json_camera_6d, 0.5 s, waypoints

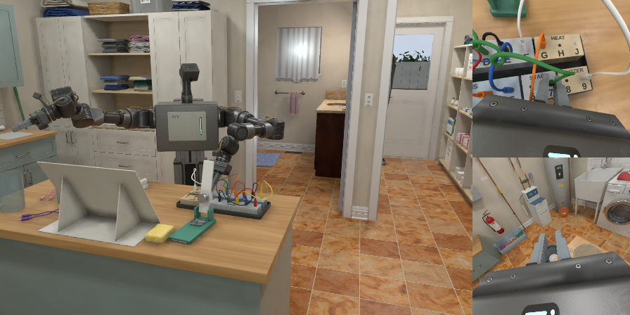R -881 -116 1504, -77 47 -42, -56 -20 80, 18. L -115 131 1719, -39 89 -24, -75 -16 64, 11. Base. Camera 631, 0 -97 -25
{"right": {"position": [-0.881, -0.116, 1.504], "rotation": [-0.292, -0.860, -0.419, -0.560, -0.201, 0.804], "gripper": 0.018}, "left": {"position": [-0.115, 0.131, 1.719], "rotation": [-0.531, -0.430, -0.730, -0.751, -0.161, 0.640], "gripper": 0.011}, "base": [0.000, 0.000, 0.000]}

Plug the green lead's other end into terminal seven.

{"right": {"position": [-0.881, -0.115, 1.504], "rotation": [-0.292, -0.860, -0.419, -0.560, -0.201, 0.803], "gripper": 0.018}, "left": {"position": [-0.115, 0.152, 1.725], "rotation": [-0.530, -0.431, -0.730, -0.751, -0.160, 0.640], "gripper": 0.000}, "base": [0.000, 0.000, 0.000]}
